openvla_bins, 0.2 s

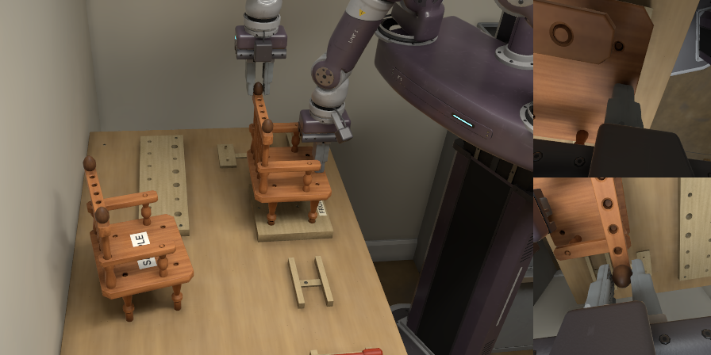R -17 -182 1288, -6 79 61, -99 4 -14, 22. L 109 -27 1343, -6 79 61, 99 -4 15, 0. Base. Camera 925, 6 -79 -61

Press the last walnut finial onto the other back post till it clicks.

128 127 127 129 128 128 83 131 118 120 128 128 128 0 128 128 128
